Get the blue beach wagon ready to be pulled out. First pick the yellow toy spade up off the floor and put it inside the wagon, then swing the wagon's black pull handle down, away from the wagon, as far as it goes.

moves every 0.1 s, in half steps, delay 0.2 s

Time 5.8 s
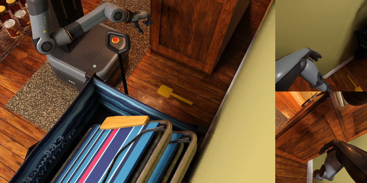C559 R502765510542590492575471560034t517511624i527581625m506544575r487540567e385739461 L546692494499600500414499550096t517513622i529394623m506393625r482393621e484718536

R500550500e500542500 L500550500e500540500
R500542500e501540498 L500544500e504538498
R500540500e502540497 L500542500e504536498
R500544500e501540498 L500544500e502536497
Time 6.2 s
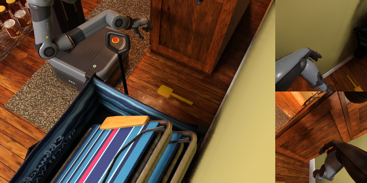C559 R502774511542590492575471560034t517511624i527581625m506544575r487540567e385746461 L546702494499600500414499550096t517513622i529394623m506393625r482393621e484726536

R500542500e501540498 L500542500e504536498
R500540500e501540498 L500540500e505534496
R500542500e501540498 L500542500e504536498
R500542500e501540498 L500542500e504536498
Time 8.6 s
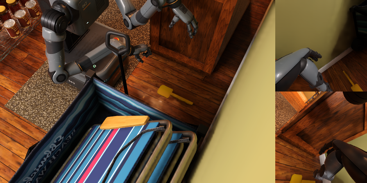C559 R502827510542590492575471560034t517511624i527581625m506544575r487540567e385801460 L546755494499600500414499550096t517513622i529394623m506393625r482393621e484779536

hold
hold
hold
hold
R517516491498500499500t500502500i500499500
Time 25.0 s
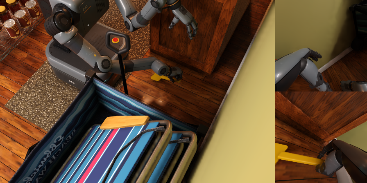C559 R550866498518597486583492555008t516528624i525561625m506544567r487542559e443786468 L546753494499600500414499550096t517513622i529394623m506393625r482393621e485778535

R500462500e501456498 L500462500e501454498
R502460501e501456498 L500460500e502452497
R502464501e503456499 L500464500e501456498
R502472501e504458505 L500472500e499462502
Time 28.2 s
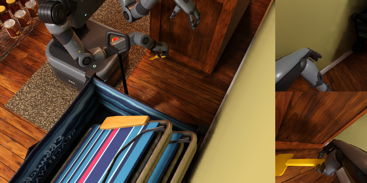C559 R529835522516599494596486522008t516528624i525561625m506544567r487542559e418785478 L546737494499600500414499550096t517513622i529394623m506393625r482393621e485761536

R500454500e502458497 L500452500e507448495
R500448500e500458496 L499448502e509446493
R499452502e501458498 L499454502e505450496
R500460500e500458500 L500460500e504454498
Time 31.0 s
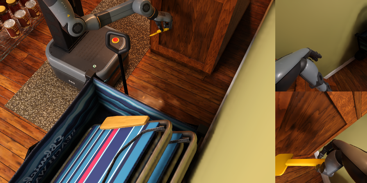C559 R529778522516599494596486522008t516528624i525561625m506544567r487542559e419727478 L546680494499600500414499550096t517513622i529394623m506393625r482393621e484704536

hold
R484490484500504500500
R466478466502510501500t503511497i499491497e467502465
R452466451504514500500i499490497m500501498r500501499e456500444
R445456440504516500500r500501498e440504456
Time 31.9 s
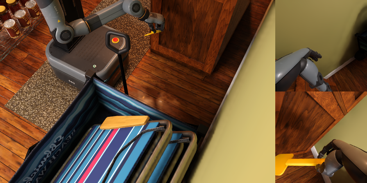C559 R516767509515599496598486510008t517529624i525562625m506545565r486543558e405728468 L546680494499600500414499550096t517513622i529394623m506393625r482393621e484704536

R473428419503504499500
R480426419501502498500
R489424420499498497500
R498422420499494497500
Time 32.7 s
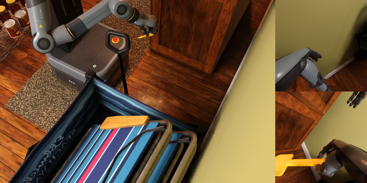C559 R507736475518598498598483508008t517529624i525561626m506545564r486543557e393719448 L546680494499600500414499550096t517513622i529394623m506393625r482393621e484704536

R506420422500490496500
R506422422500492496500
R506422422500492496500
R506422422501492498500
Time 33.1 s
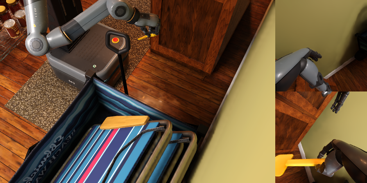C559 R508718459520598499597480515008t517529624i525561626m506545564r486543557e393710435 L546680494499600500414499550096t517513622i529394623m506393625r482393621e484704536

R506422422501492498500
R504422421500492496500
R503422423500492496500
R502422422499490497500
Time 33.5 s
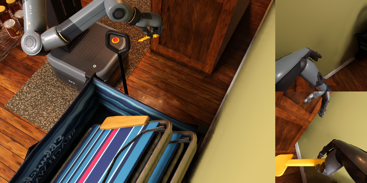C559 R510699440522597501595478521008t517529624i525561626m506545564r486543557e396698426 L546680494499600500414499550096t517513622i529394623m506393625r482393621e484704536

R491430421497488498500
R474442418493486500500
R448468423485480505500
R427492432479478508500
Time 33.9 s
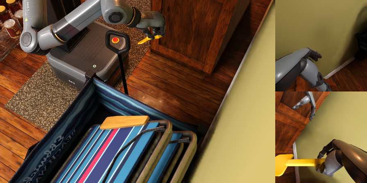C559 R509683423525597501593476529008t517529624i525561626m506545564r486543557e398688421 L546680494499600500414499550096t517513622i529394623m506393625r482393621e484704536

R414518445476478509500e450490499
R409536454475478511500
R410550456478480510500
R414558457482484510500
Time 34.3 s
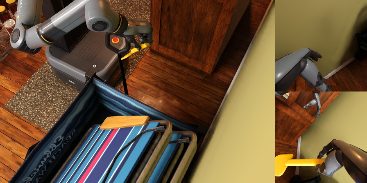C559 R493682409520597489587487547008t517529624i525561626m506545564r486543557e388686420 L546679494499600500414499550096t517513622i529394623m506393625r482393621e484704536

R421568456486490508500
R427576455490494506500
R433582452495496504500
R438584452
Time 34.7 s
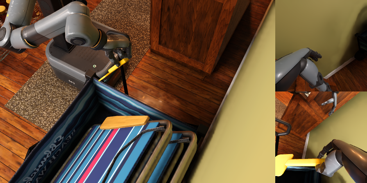C559 R477693400517596480583497556008t517529624i525561626m506545564r486543557e378688424 L546680494499600500414499550096t517513622i529394623m506393625r482393621e484704536

R441586454
R443586455t501510497
R444588453
R447588453
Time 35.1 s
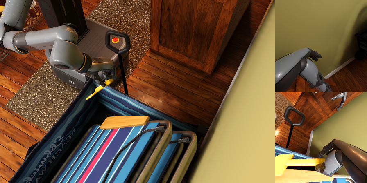C559 R462712389517596479581499558008t517529624i525561626m506545564r486543557e367695432 L546680494499600500414499550096t517513622i529394623m506393625r482393621e484704536

R450592455
R456592456499500502500
R464592458
R469590461
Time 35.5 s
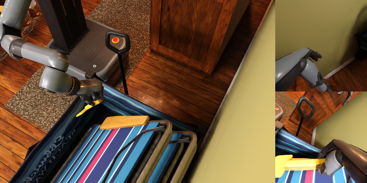C559 R452729380517596479581498558008t516529623i525561626m506545564r486543557e365698435 L546680494499600500414499550096t517513622i529394623m506393625r482393621e484704536

R475582467
R479570472
R485560478
R489552480
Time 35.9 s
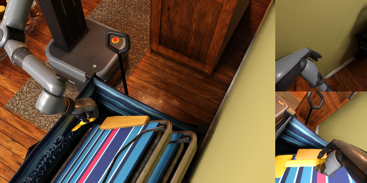C559 R445747371516596479581499558008t516529623i525561626m506545564r486543557e368701436 L546680494499600500414499550096t517513622i529394623m506393625r482393621e484704536

R491548481
R488548481
R488548484
R490548485
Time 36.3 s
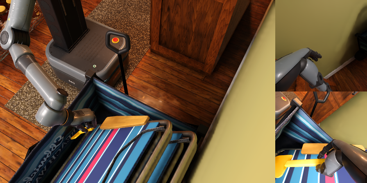C559 R443759366516596479581499558008t516529623i525561626m506545564r486543557e372703435 L546680494499600500414499550096t517513622i529394623m506393625r482393621e484704536

R490548489501500503500
R490548494
R491548499502500504500
R493546505503500502500
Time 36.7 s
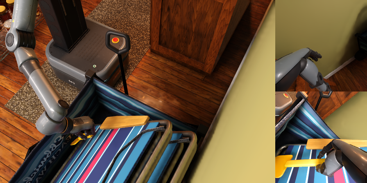C559 R440770363516597479581500558008t516529623i525561626m506545564r486543557e379704433 L546680494499600500414499550096t517513622i529394623m506393625r482393621e484704536

R494538506503500502500
R494530506
R498516503
Rt503510498
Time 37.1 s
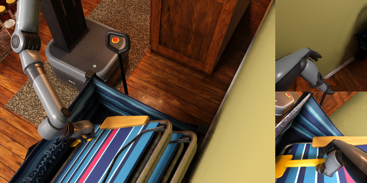C559 R438779364514597481581499558008t516529623i525561626m506545564r486543557e383705433 L546680494499600500414499550096t517513622i529394623m506393625r482393621e484704536

hold
hold
hold
hold
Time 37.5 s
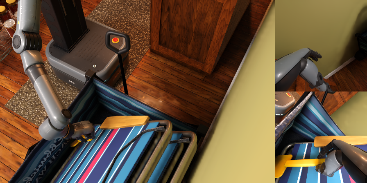C559 R438780364514597481581500558008t517529623i525561626m506545564r486543557e383705433 L546680494499600500414499550096t517513622i529394623m506393625r482393621e484704536

R499500497
hold
hold
hold
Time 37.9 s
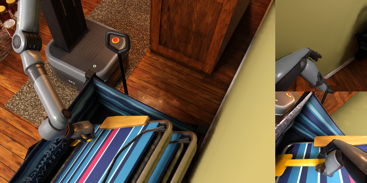C559 R438780364514597481581500558008t517529623i525561626m506545564r486543557e383705433 L546680494499600500414499550096t517513622i529394623m506393625r482393621e484704536

hold
hold
hold
hold
hold
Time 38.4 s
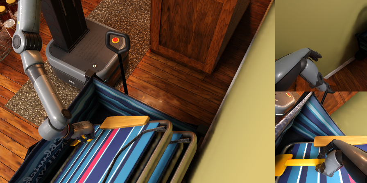C559 R438780364514597481581500558008t517529623i525561626m506545564r486543557e383705433 L546680494499600500414499550096t517513622i529394623m506393625r482393621e484704536

Rt502507499i500493498
Rt501502500i500498500
Rt500499500i500501500
Rt500499500i500501500
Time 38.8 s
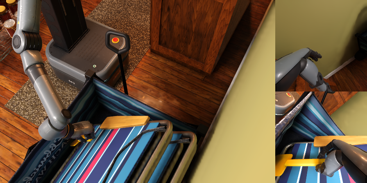C559 R438780364514597481581500558008t517528624i525561626m506545564r486543557e383705433 L546680494499600500414499550096t517513622i529394623m506393625r482393621e484704536

Rt500498500i500502500
Rt500498500i500502500
Rt500494499i501508499m500499503r500499502
Rt500494500m500499506r500498506
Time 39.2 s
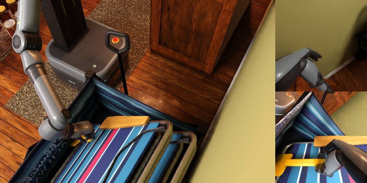C559 R438780364514597481581500558012t517526624i525564626m506545564r486543557e383705433 L546680494499600500414499550096t517513622i529394623m506393625r482393621e484704536

Rt500497500m500498507r500497507
Rm500500507r500499506
Rm500500505r500500504
Rr500500503
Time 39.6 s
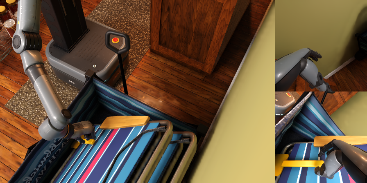C559 R438780364514597481581500558019t516521624i526571625m506543570r487540563e383705433 L546680494499600500414499550096t517513622i529394623m506393625r482393621e484704536

Rm500500502r500500502
hold
hold
R504478505t500496500i500504500
R507452509t500491500i501509500
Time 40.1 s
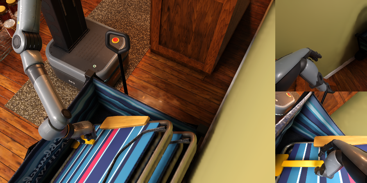C559 R438780364514597481581500558019t517521624i526571625m506544575r487540567e383705433 L546680494499600500414499550096t517513622i529394623m506393625r482393621e484704536

R510426515
R513410521
R517402531501496503500
R520404542502492504500
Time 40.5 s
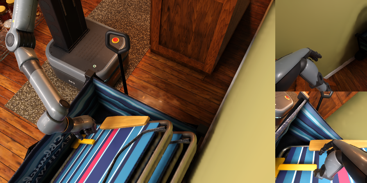C559 R440768366514597481581500558031t516514624i526579625m506544575r487540567e377705435 L546680494499600500414499550096t517513622i529394623m506393625r482393621e484704536

R525410556504488505500
R526418566505486507500e470476496
R529428577506482510500
R531436585506478510500
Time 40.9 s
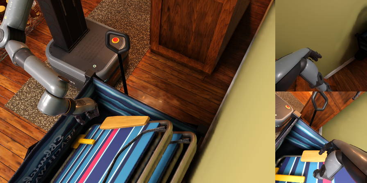C559 R444748377512598483577502563033t516513624i527580625m506544575r487540567e367702436 L546680494499600500414499550096t517513622i529394623m506393625r482393621e484704536

R534442589505478512500
R533444591506478513500
R533444591506476513500
R533444591507476511500
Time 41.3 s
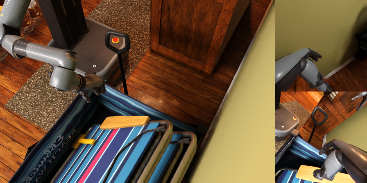C559 R451732398504599487565507575033t516513624i527580625m506544575r487540567e364697434 L546680494499600500414499550096t517513622i529394623m506393625r482393621e484704536

R534446592507476511500
R536446593506476513500
R534452596506478513500
R535458599506480510500e539472469
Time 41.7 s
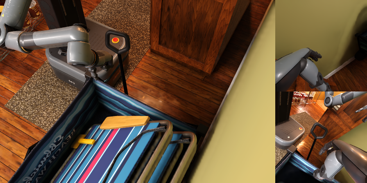C559 R457720418497600491550510586033t516513624i527580625m506544575r487540567e370694429 L546679494499600500414499550096t517513622i529394623m506393625r482393621e484704536

R533468603506480510500e538464467
R533478605506482510500
R534488608505484507500
R532496607506486506500
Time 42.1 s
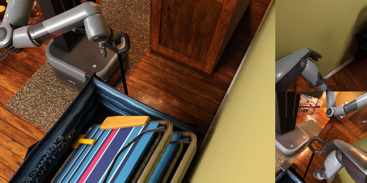C559 R464713440489599492536511592033t516513624i527580625m506544575r487540567e379689423 L546680494499600500414499550096t517513622i529394623m506393625r482393621e484704536

R529502605506486506500
R525512596504488505500
R516534567502492504500
R504554537
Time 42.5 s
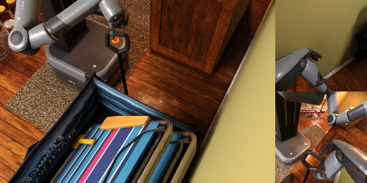C559 R470713462485599493526510596033t516513624i527580625m506544575r487540567e391692423 L546679494499600500414499550096t517513622i529394623m506393625r482393621e484704536

R495560513502498501500
R493554500
R495544497
R497532498
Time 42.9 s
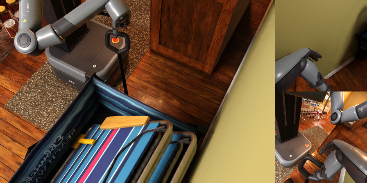C559 R469723466483598494524510597033t516513624i527580625m506544575r487540567e392695424 L546679494499600500414499550096t517513622i529394623m506393625r482393621e484704536

R496518500
R498506499
R500502500
hold
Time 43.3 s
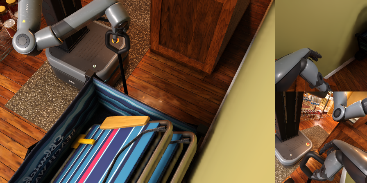C559 R469728466484599494524510597033t516513624i527580625m506544575r487540567e389697426 L546679494499600500414499550096t517513622i529394623m506393625r482393621e484704536

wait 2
Rt500507500i499494500
R499504502t500513500i499489500
Rt500513500i499488500
R496504502t501502500i500498500
R496504502t501505499i500494499m500500498r500500499
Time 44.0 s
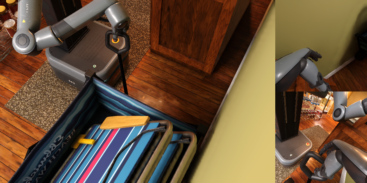C559 R469728466484599494524510597017t516523624i526570625m506544575r487540567e389697426 L546680494499600500414499550096t517513622i529394623m506393625r482393621e484704536

R496506502t500503500i500496500m500501500r500500501
Rt500502499i500496499m500501500r500500499
R498504503t499500500i500500501m500500501r500500501
R503508511t500501500i500498500r500500499
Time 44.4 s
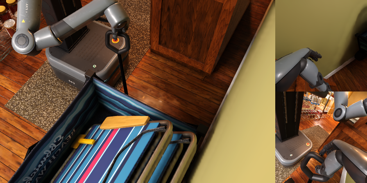C559 R468729467484599494524510597012t517527623i525566625m506544574r487540567e388697426 L546680494499600500414499550096t517513622i529394623m506393625r482393621e484704536

R513516526t500505499i499494499m500499499r500500499
R525524545t501510498i499490497m500500497r500500497
R535534562499500502500t500501500i500502500m500500501r500500501
R543542574498500503500t500499501
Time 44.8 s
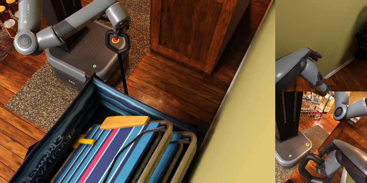C559 R470732472484598494524510597008t517528623i525560624m506544573r487540565e392700427 L546679494499600500414499550096t517513622i529394623m506393625r482393621e484704536

R545548577498502503500
R543556576501502503500 L500502500
R542560575501502503500
R540564574498502503500
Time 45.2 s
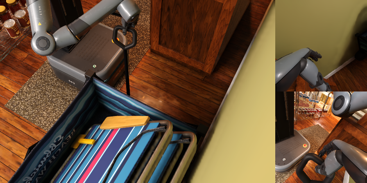C559 R480741487481598493524511596013t517525624i525565625m506544575r487540567e405706433 L546679494499600500414499550096t517513622i529394623m506393625r482393621e484704536

R539570572499502502500t500503499
R537574568501502503500
R535576562501502503500
R533580559499504502500t500503499
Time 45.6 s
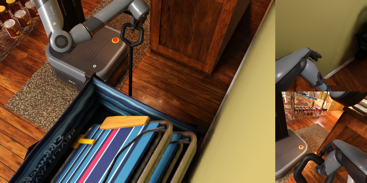C559 R487753501478597492525513596013t517525624i525565625m506544575r487540567e414711439 L546679494499600500414499550096t517513622i529394623m506393625r482393621e484704536

R529584557499504502500t500504500
R527588553499504502500
R526592547499504502500
R523594544499504502500t501504499m500498499
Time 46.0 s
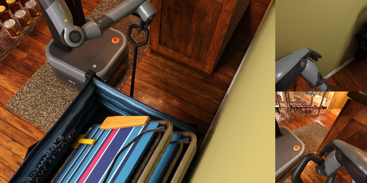C559 R494770513475597492526515595013t516526624i525565625m506545576r487540567e424715450 L546679494499600500414499550096t517513622i529394623m506393625r482393621e484704536

R519594539499504502500t501505499
R516592532499504502500
R513586526m500498498
R508576518499502502500m500497498
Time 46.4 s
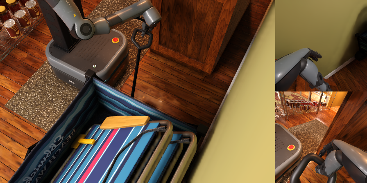C559 R500788523473596491528516595012t516526624i525565625m506545576r487540567e432717463 L546679494499600500414499550096t517513622i529394623m506393625r482393621e484704536

R505564512499502502500
R504550509499502502500m500497498
R502538504499502502500t501505499
R500526500m500497498
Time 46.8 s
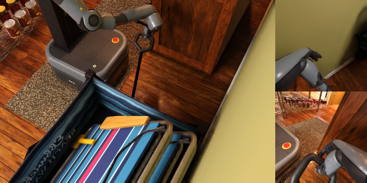C559 R503803528471595490528518594012t516526624i525565625m506544576r487540567e439717477 L546679494499600500414499550096t517513622i529394623m506393625r482393621e484704536

R499516497
Rt502506499
Rm500498498
hold
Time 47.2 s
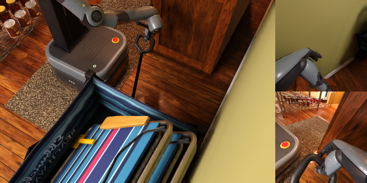C559 R503805529471595490528519594012t517526623i525565625m506544575r487540567e441716480 L546679494499600500414499550096t517513622i529394623m506393625r482393621e484704536

R498508496m500498498
R498512496
R498516499e506494497
R498518499e509492496
R499518497t501507499e508494498
R500502500500500500500e499500495
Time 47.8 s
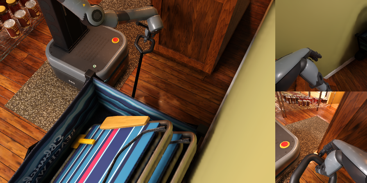C559 R503807529471595490528519594011t517526623i525565625m506543574r487540567e442715481 L546679494499600500414499550096t517513622i529394623m506393625r482393621e484704536

Re495504493
Rm500499500
Rt501507499m500499501
hold
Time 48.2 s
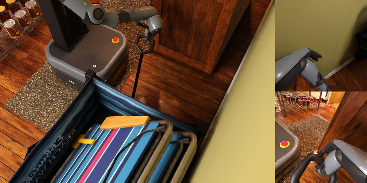C559 R503807529471595490527519594011t517526624i525565625m506543573r487540567e442715481 L546680494499600500414499550096t517513622i529394623m506393625r482393621e484704536

L500502500
Rt500506499i500502500m500500501
R502504501t501499500i501507501m500500502
R502502501t500492500i501513500
R503500502t500488500i501512500m500500502e505494487
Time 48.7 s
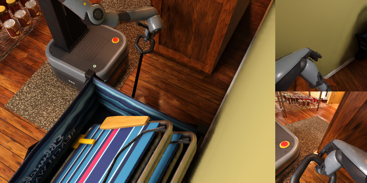C559 R503807529471595490528519594013t517526624i525568625m506543574r487540567e442715481 L546679494499600500414499550096t517513622i529394623m506393625r482393621e484704536

R503498499t500488500e508492482
R503498499m500501500e507492483
R503496502t500497500e505492487
R508484502e509488477
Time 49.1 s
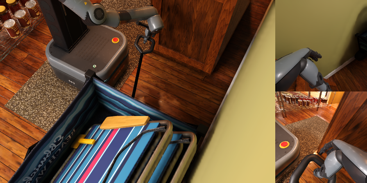C559 R503806529471595490528519594030t517514624i527579625m506543575r487540567e443714479 L546679494499600500414499550096t517513622i529394623m506393625r482393621e484704536

R512464503e510486467
R513444498
R509426489
R500422477
